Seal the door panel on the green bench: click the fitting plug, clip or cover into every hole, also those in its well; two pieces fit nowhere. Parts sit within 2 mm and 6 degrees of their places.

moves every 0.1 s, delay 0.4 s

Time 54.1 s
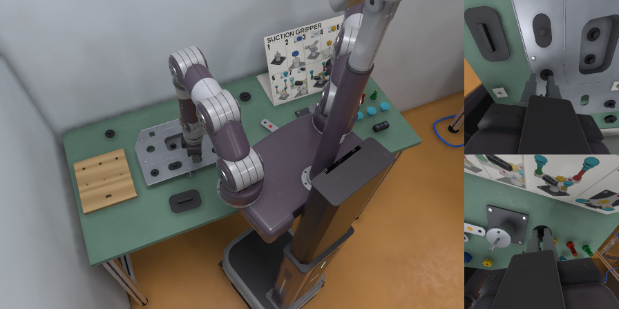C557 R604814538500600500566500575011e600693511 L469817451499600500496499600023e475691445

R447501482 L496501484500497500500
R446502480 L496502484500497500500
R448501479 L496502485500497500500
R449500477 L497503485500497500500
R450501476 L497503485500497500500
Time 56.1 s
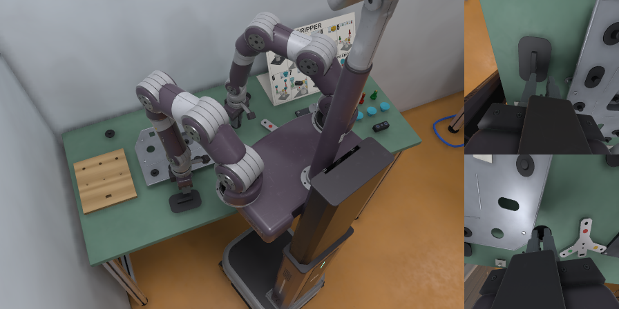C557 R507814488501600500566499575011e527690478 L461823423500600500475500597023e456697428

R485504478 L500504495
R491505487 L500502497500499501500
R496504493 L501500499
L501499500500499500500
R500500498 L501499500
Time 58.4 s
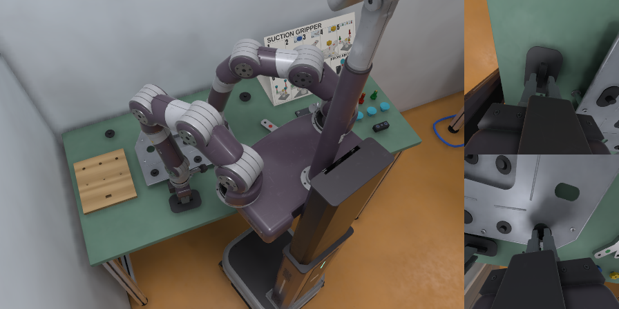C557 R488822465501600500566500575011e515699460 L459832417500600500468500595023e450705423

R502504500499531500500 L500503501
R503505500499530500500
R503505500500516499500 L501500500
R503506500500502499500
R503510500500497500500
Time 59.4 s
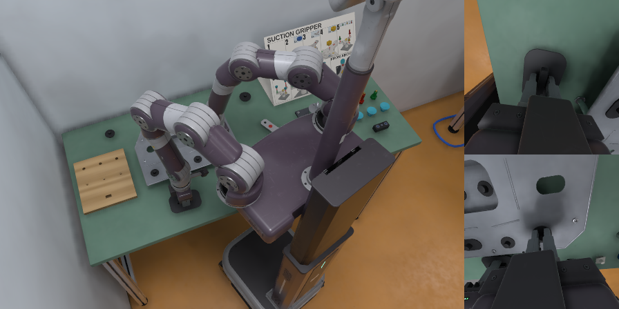C557 R488824465499600501590500544011e514702460 L460837416500600500468500595023e449711424

hold
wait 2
R500498501 L501500500500500500477
R500497501
hold
hold
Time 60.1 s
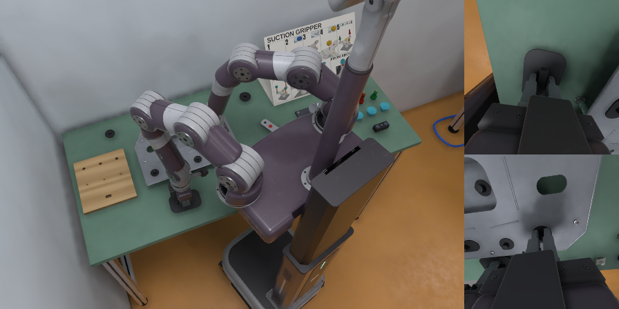C557 R488825465500600500589500545011e514703461 L459837417500600500468500595023e449711424

hold
hold
R500496501500500500512
hold
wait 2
R502494500 L501494500
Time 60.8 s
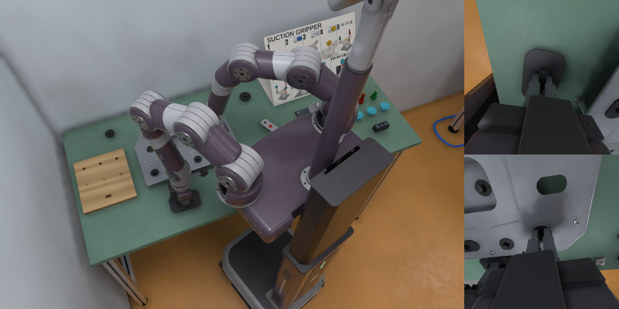C557 R488825465500600500590500545011e514703461 L459837417500600500469500595013e449711424

R504485501 L501484500
R514481504 L502472503
R531484509500499500500 L504461508
R545491513500498500500 L507458518
R553498516500497500500 L511462531
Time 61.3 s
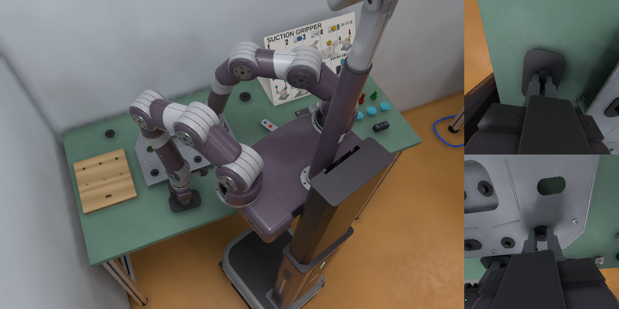C557 R488823466500600500589500545023e514702461 L459836417500600500468500595013e449711424

R555502517500496500500 L513472543
R556503517500496500500 L515483551
R556504517500497499500 L516491554
R556504517500497499500 L516494554
R552503515500497499500 L515495550
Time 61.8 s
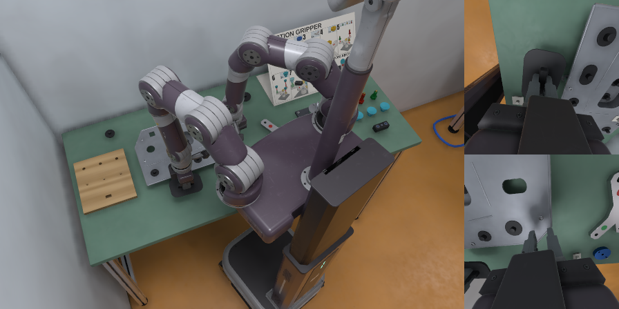C557 R504818471500600500588500547023e521693466 L461819424499600500468500595013e458692428

R545502513501497500500 L513495544
R534501509501497499500 L510496534
R523501506 L507497524
R513501503500499499500 L504498513
R507500501500499500500 L501499506
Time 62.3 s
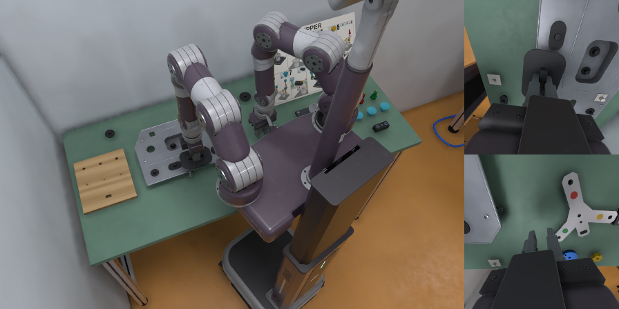C557 R534819480500600499585501553023e533692480 L470813453500600500468500595013e475687442

R503500500 L500499502
Re495501503 Le499500504
hold
hold
hold
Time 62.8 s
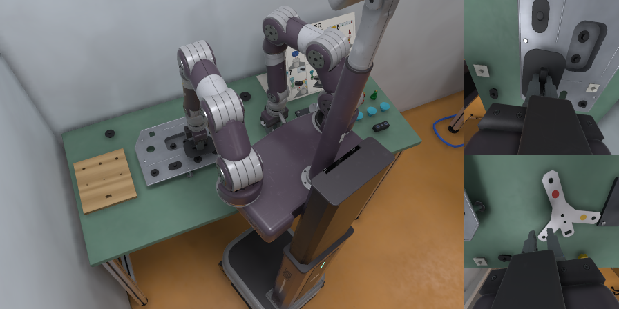C557 R543820483500600499583501555023e540693488 L472812462500600500468500595013e481687446

L501499499
hold
B500506495
B500516486
B501527475
B502537465
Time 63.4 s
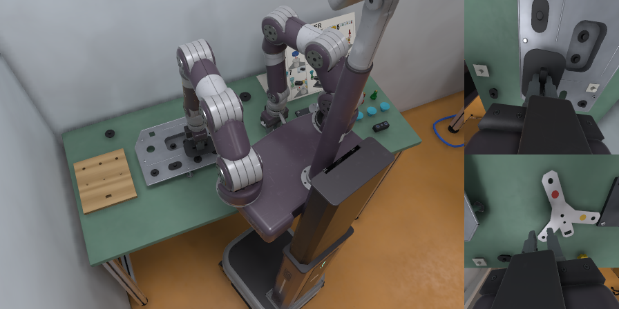C557 R543820483500600499583500555023e539693488 L472812462500600500468500595013e480687447

B503547456
B503556449
B504562443
B505566438
B505569436
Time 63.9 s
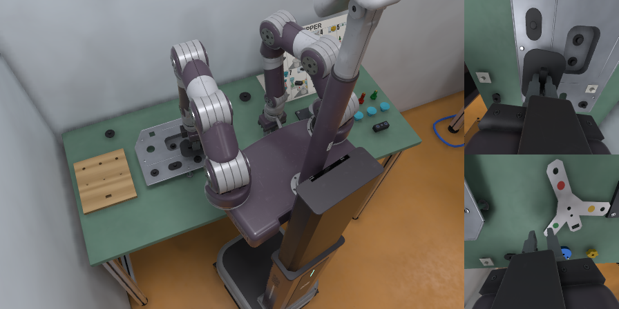C557 R541820478500600499587501550023e536693483 L468812462500600500475500597013e475687446

B505569436
B505568437
B505564440
B504559446
B503552452
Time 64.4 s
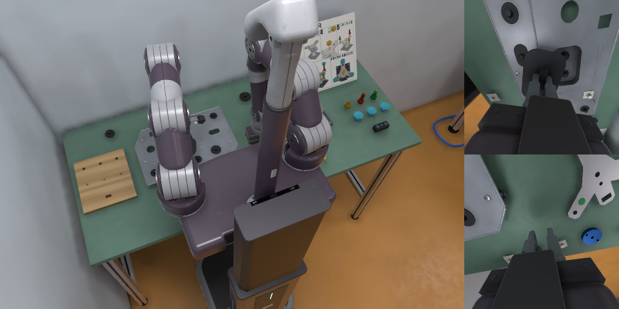C557 R527820461500600499596500529023e526693469 L453812462500600500498500600013e458687445

B502543460
B501533469
R503499499500500500500 B501522480
B500511490
hold
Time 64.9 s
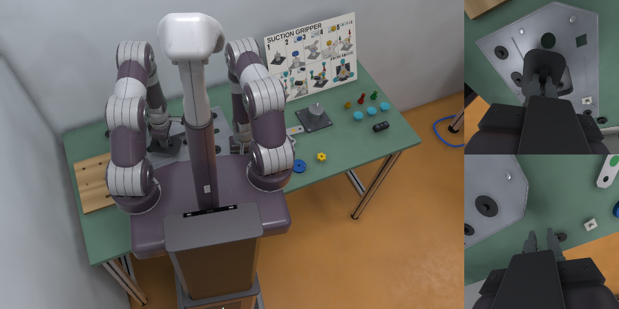C557 R512820450500600500600500509023e512693457 L439812465500600500518500598013e441687448

hold
hold
hold
hold
R507500498 L502500501500496500500
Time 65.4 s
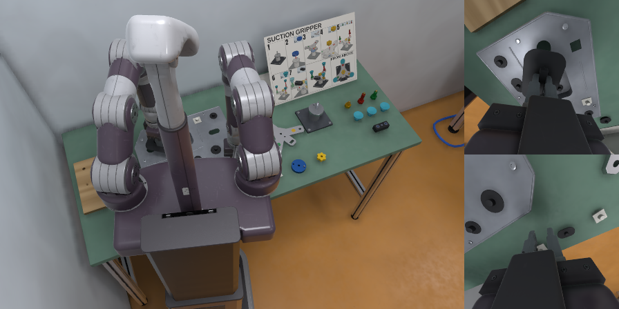C557 R508820447500600499600500504023e507693453 L436812466500600500523500597013e436687449

R518501498 L506500504500491500500
R529503497 L511501508500487500500
R536504497 L514502510500485500500
R541504497 L516502511501484500500
R544504497 L516502512501483500500
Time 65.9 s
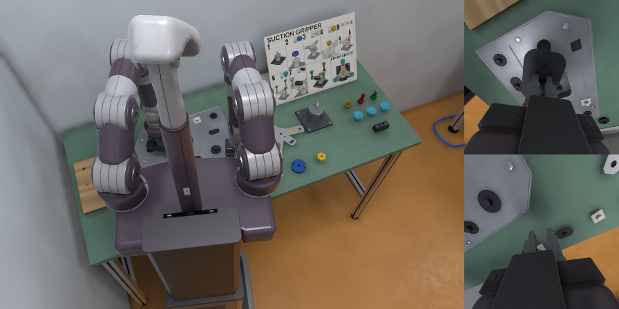C557 R510820447500600499600500504023e508693454 L437812466500600500519500598013e436687449

R545504496 L516503512500483499500
R544505496 L515503512500483499500
R538505497 L512504510501484500500
R531505497 L509505508501485500500
R521505498 L506504505500488500500
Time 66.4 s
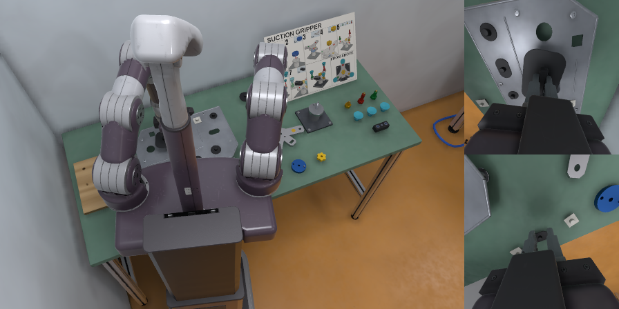C557 R530822446499600499600501504023e530695455 L445814473500600500490500599013e441690450

R512505499 L503503503500492499500
R505503499 L501501501501495499500
R502501499 L500500500501498500500
hold
L499499499500500500500
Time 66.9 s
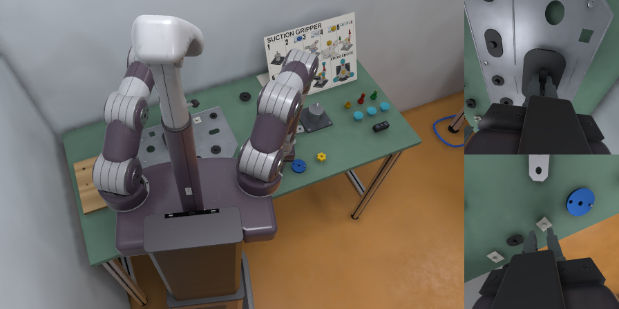C557 R547826445499600500600501504023e550698451 L450816477500600500465500594013e445694452

L499499499
hold
hold
hold
hold
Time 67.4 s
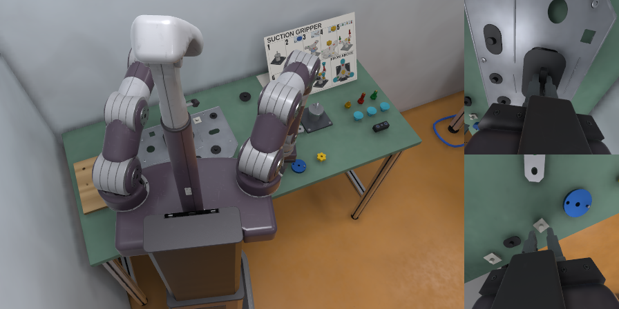C557 R548827445500600499600501504023e551699451 L451817478500600501462499592013e446695452

R498499498 L498499498
R497499498
L498499499
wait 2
R500504500 L499503499
R500510500 L499507499
R499514500 L499508499
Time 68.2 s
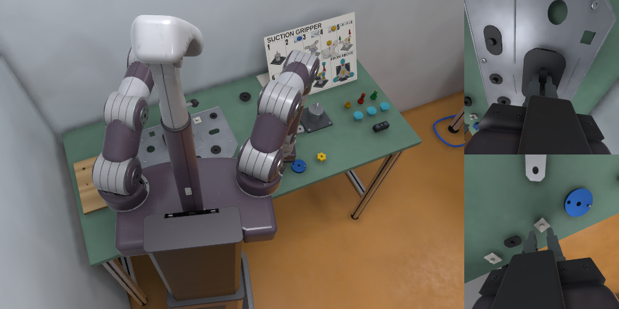C557 R547826445500600499600500504023e551699451 L450817478500600501462499592013e445695452

R499514499 L500508499500500500500
R499513499 L500508498
R499511499 L499508498
R499509498 L499508499
R499506499 L499508499
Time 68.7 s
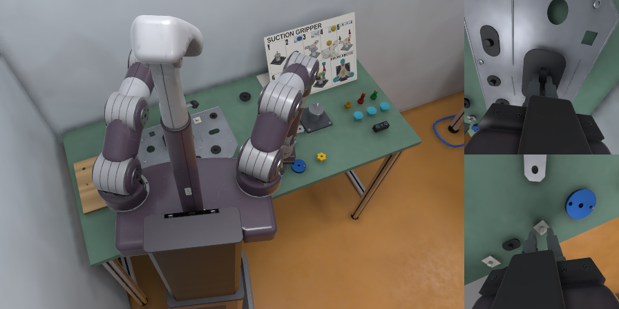C557 R547830445500600499600500504023e551703452 L450819478500600501462500592013e445697453

R499503499 L499510499
L499513499
L499512499
R499500501
hold
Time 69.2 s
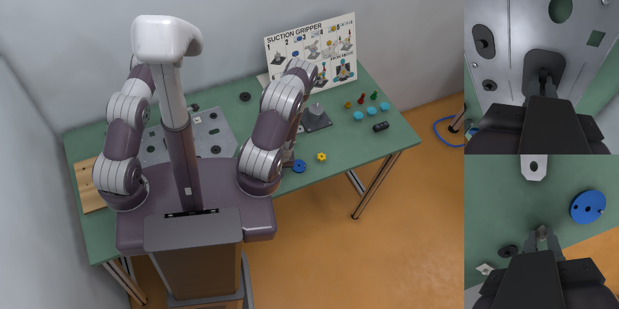C557 R547836445500600499600500504023e552710454 L450824478500600500462500592013e446701454

hold
hold
hold
R499499501
R499499502
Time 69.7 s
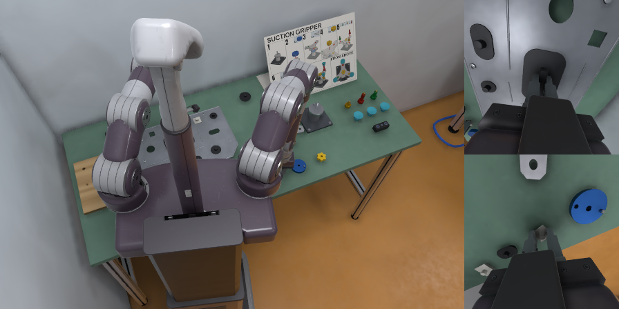C557 R547837445500600500600500504023e552710454 L450825478500600501462499592013e446702455

hold
R499499502
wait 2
R499500501500500500477 L499504499
L499498499
L499496499
R499499499
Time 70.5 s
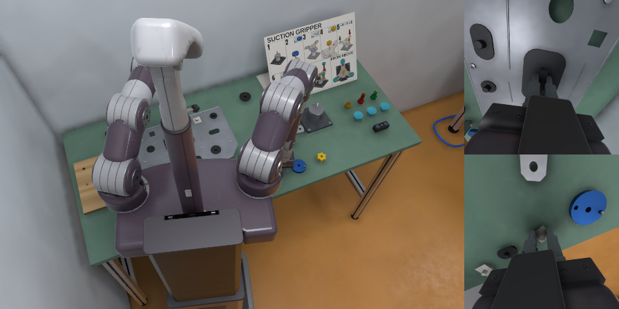C557 R547837445500600500600500504023e552710454 L450825478500600501462499592013e446702455

hold
hold
hold
hold
hold
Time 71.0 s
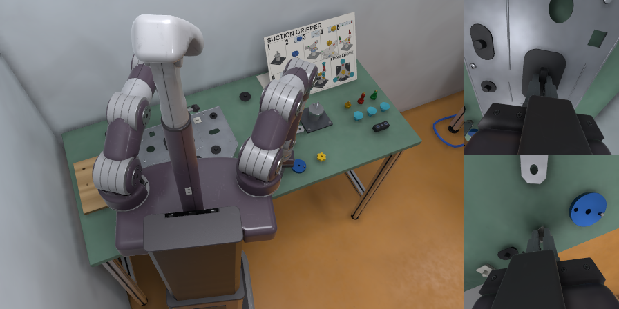C557 R547837446500600499600500504011e552710454 L450825478500600500462499592013e446701454

hold
R499500497
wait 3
L499496499500500500511
hold
L499497498
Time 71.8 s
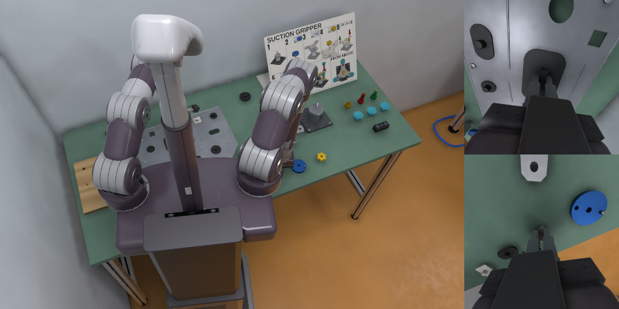C557 R547837445500600500600501504011e552710454 L450825478500600500462500592013e446701454

hold
R499495499 L499498498
R499486499 L499492499
R493477501 L497485499500501500500
R480473504500501500500 L492480500500504500500
R467474508 L484482502500507500500
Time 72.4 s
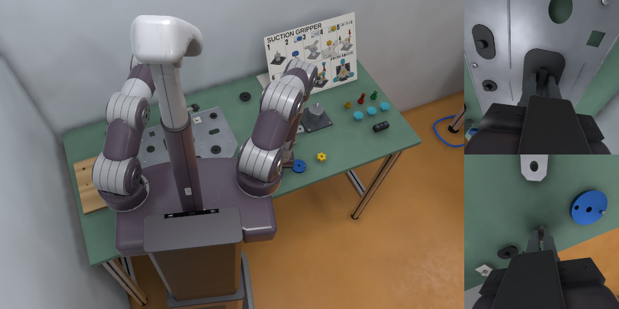C557 R547837445500600500600500504011e552710454 L450824478500600501462499592024e446701454

R456479512500502500500 L475489504499510500500
R450484515 L469495506499512500500
R448486516500502501500 L467499506500512500500
R448486515500502501500 L467500506500512500500
R448486514500503501500 L468500505500512500500
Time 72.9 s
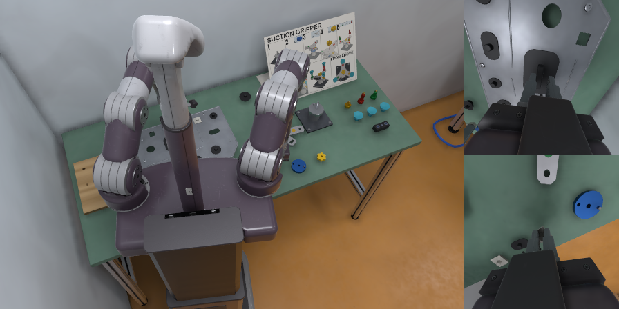C557 R540826447500600500600500503011e542699454 L447817478500600501467499594024e443694452

R448486515 L468501505500512500500
R448488516500502502500e460491493 L468502506501512501500
R448491516500502501500e462494496 L468503507501512501500e488503501
R448494517500502501500e479498497 L468504506500512501500e478508502
R447495517500502500500 L468505506500512500500
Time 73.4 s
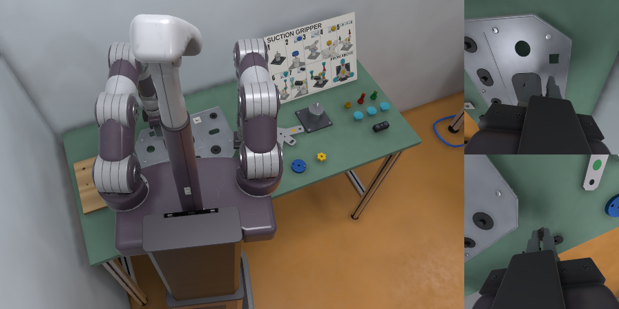C557 R514819455502600500600498499011e514692455 L431816482500600500488500599024e431694454

R445495517500502500500 L469504506500512500500
R446496517500503500500 L469504506500512500500
R447498515 L469505506500512501500
R447498516501502501500 L469504506501512501500
R447499516501502501500 L470504505501512501500
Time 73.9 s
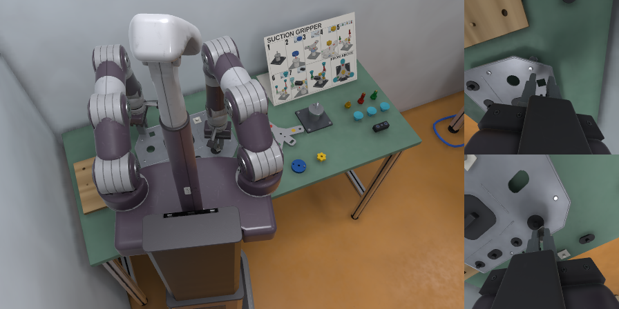C557 R487815464500600499600500496011e494689452 L413818485500600500510500599024e419698455

R448499516500503501500 L470504506501512500500
R447499516 L469505506500512500500
R447499516500502501500 L469505506500511501500
R448500516501502501500 L470504506500511501500
R452501515501502501500 L472504506501512501500
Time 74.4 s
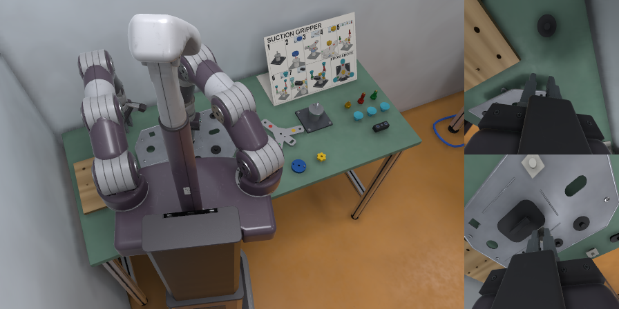C557 R460814472501600500600499492011e479694449 L397821488500600500532500595024e408703455

R459502512501502501500 L477506505501512501500
R469504509500502501500 L483506503500510501500
R480506506500502501500 L490505501500507500500
R489506503 L495503501500505500500
R495504501 L498501501
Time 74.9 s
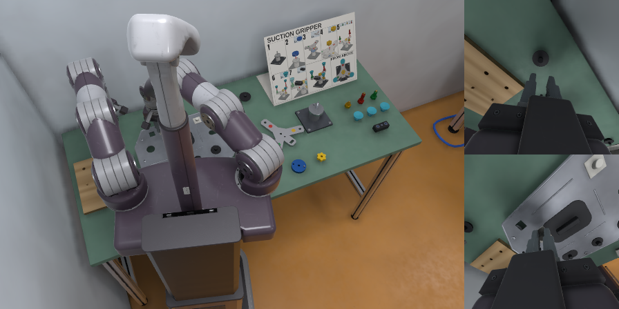C557 R433815481502600499599498488011e468707447 L380824492500600500551500586024e398710454

hold
L501499499501500501500
L501498499
hold
hold
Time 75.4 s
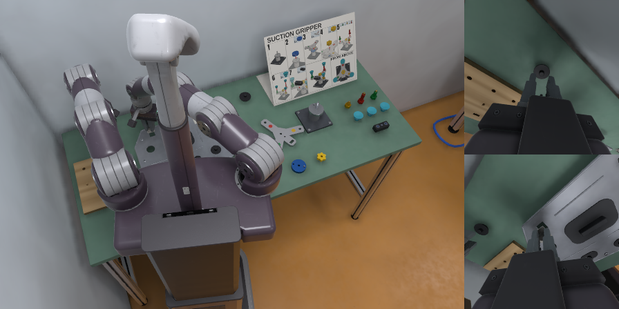C557 R422817484501600499599499485011e464719447 L374827493500600499561501579024e395716453

hold
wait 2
R503498499 L503499499
hold
hold
R502499499 L501498499
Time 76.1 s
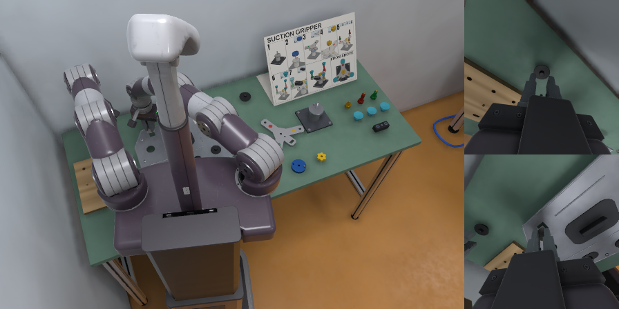C557 R422818484501600499599499485011e464719447 L374827493499600500562500579024e395715453

hold
hold
R502502499501501500500
R502507499
R502511498500501501500
R501511499500501501500
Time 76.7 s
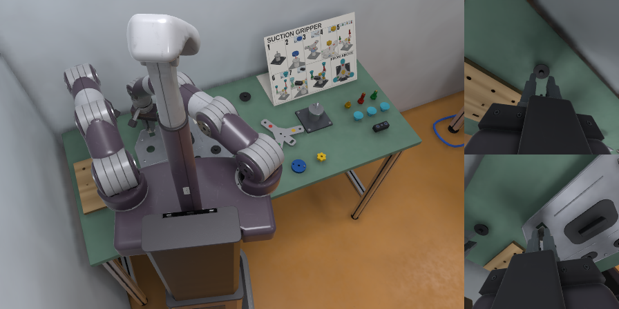C557 R423817484501600499599499485011e465718447 L375826493499600500562500579024e396715453

R501511499
R501511499
R501511499
R502513499
R502510499
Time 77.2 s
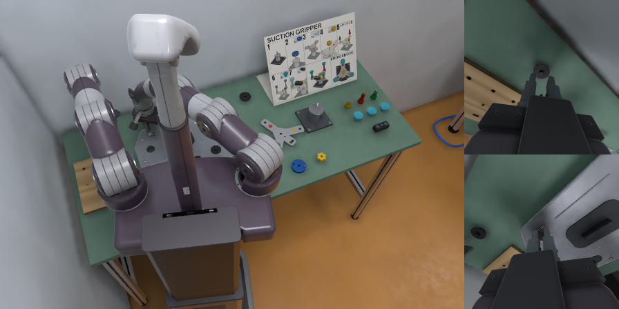C557 R423822484500600500599499484011e464721447 L375826493499600500562500579024e396715453

R502510499
hold
hold
R502509499
R502503499
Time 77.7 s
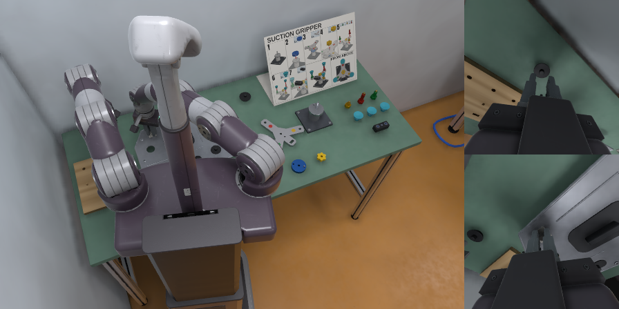C557 R423825484500600500599500484011e464726447 L375826493499600500562500579024e396715453

R502497499
R502496499
hold
hold
hold
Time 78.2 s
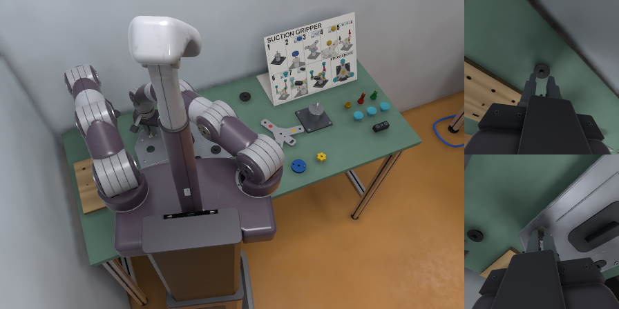C557 R423825484500600500599500484011e464726447 L375827493499600500561500579024e396716453

R502496499500500500512
hold
hold
hold
R501497499
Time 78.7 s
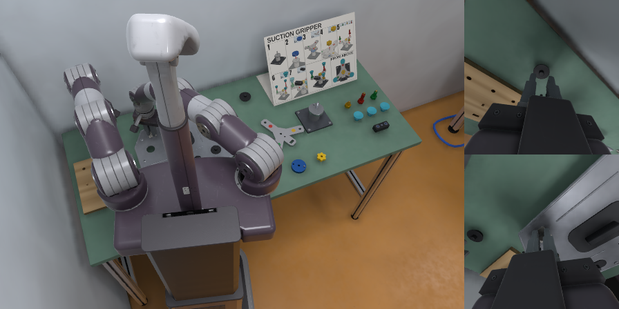C557 R423825484500600500599500484011e464725447 L375826493499600500561500579024e396715453

R503489498
R507481496 L501499499500501500500
R520479490
R533483484 L502498499500501500500
R544490478 L502498499500501500500
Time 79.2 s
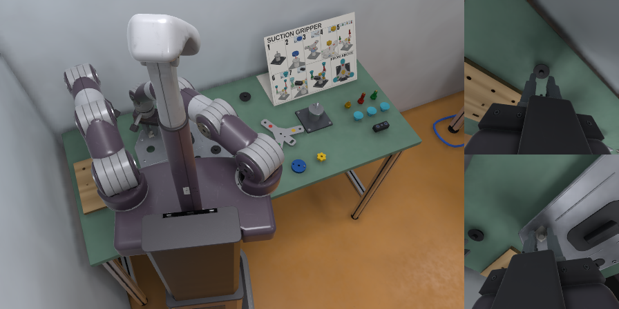C557 R423824484500600500599500484023e465724447 L375826493499600500562500579024e396715453

R550496475 L502499499500501500500
R552499474 L501499499500501500500
R552500474
R552500474 L501499499500501500500
R552500474 L501499499
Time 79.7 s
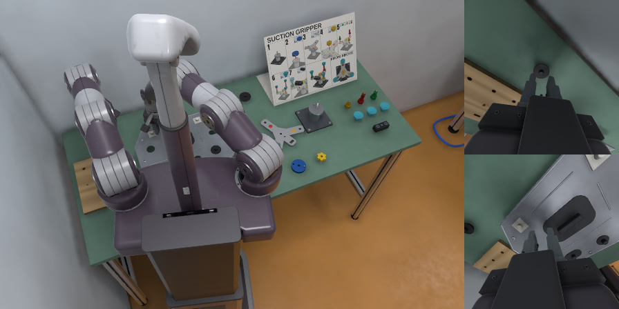C557 R435816478500600500599500484023e469706447 L375826493499600500563501578024e396715453

R552501474 L501498499501501500500
R552502475
R551503475 L501499499500502501500
R551503474
R552505474 L501499499500501500500
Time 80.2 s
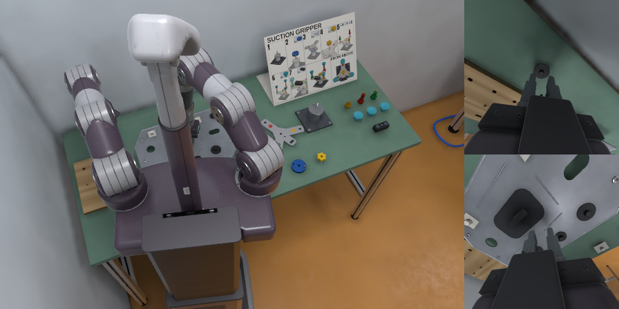C557 R464816464499600500599501483023e479693446 L375827493500600500564500577024e396716453

R552506475 L501498499500501500500
R551508475 L501498499500501500500
R551509475 L501499499500501500500
R551509475 L501499499500501500500
R550509475
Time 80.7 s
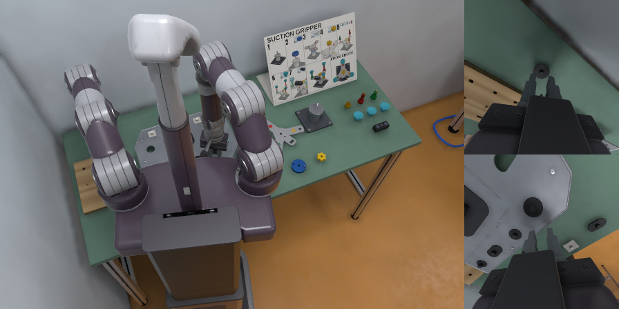C557 R490818452500600500599500483023e491691449 L375826493499600500566500575024e396715453

R544509478 L501499499500501500500
R536509482 L501499499
R525509487 L501499499501501500500
R515508492
R508505496 L500499499
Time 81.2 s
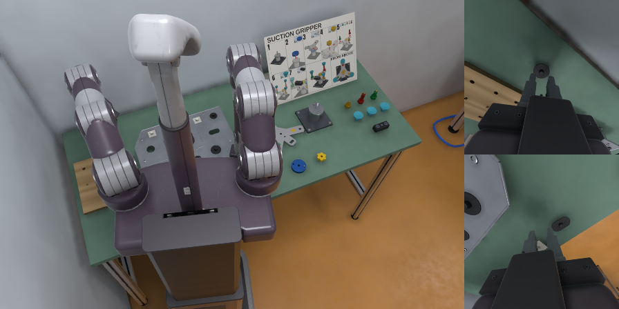C557 R516823439499600500599501484023e512697456 L375826493500600500567501574024e396715453

R504502498
hold
R501500499
Re499506516
Re499506516
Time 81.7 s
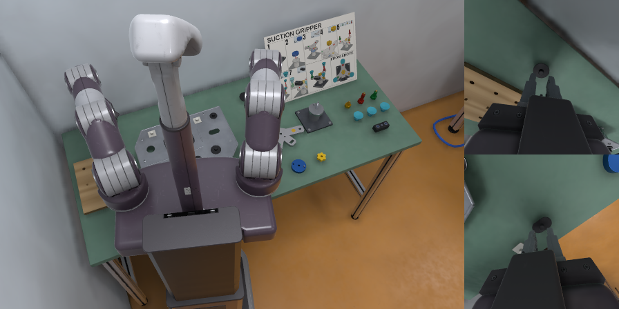C557 R525826435500600500599500484023e527703457 L375826493500600500568500573024e395715453

Re499504512
Re499504508
Re499503508
hold
hold
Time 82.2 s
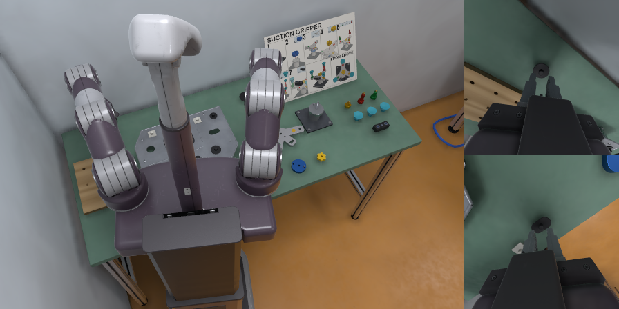C557 R525827435500600499599500484023e528704459 L375826493500600500568500573024e395715453

hold
hold
R500500499
hold
R500500499
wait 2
R500508499 L500508499
R500517499 L500516499
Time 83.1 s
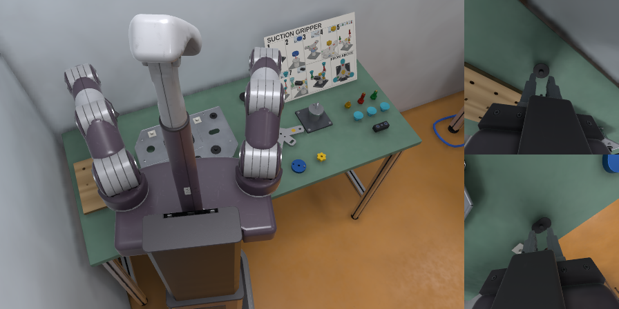C557 R525827435500600500599500484023e528705461 L375826493500600500568500573024e395715453

R500521500 L500521499499501500500
R500518500 L500519499
R500513499 L501514499
R501507499 L501507499
R501503498
hold
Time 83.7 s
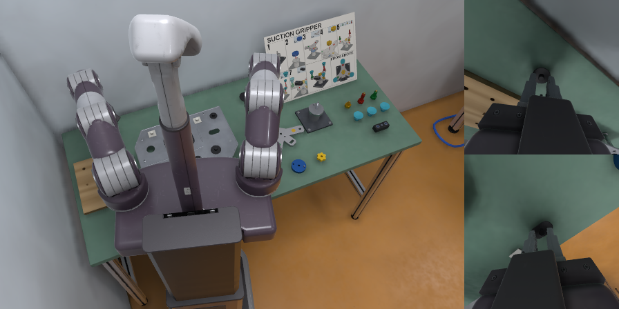C557 R525834435500600500599500484023e527711462 L375833493500600499569501573024e395721454

L500500499
hold
R500499500
hold
R500499500
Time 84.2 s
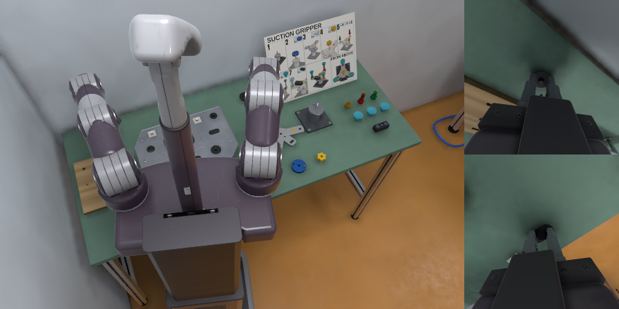C557 R525837435500600500599500484023e527715462 L375836493500600499569501573024e395725454

R500499500
hold
hold
R500499500500500500477 L500499499500500500476
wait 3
R500498498 L501498499
R500491499 L501492499
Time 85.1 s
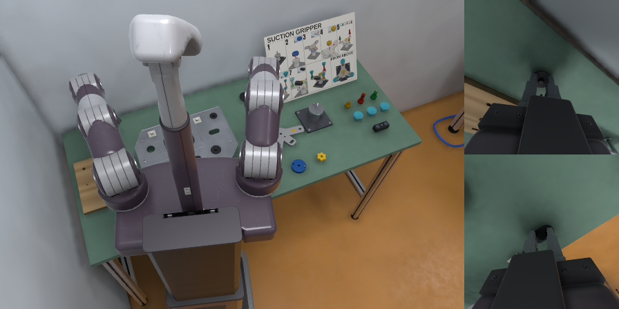C557 R525837435500600500599500484018e527715462 L375836493500600499569501573012e395725454

R499482501 L502484498
R496474509 L507476495
R492472520500499500500 L514472492
R487475531500498500500 L523475487
R482479538500498500500 L530481482
R478482541500498501500 L535484480
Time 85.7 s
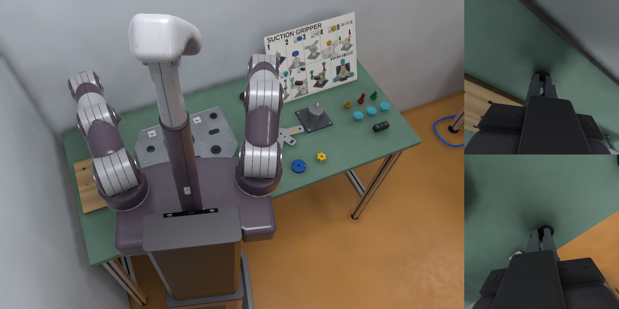C557 R525833436500600500599500484011e527711462 L375833493500600500569501573011e395722454

R476484542500497501500 L536485480
R475488541 L536486479
R472491541500498500500 L536487479
R469494539500498500500 L537489479
R468496538501497500500 L537492479
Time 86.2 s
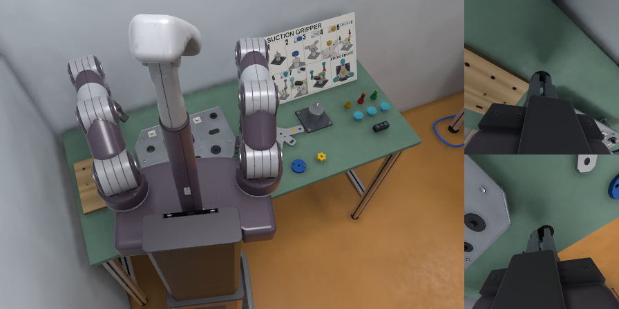C557 R517821452501600500599499486011e516694460 L387822487499600500569500573011e402705453

R466496536 L538494478
R465496534501498501500 L537495479
R468497528500498501500 L532497481
R473499522500498501500 L526500484
R480502515501498501500 L519502489
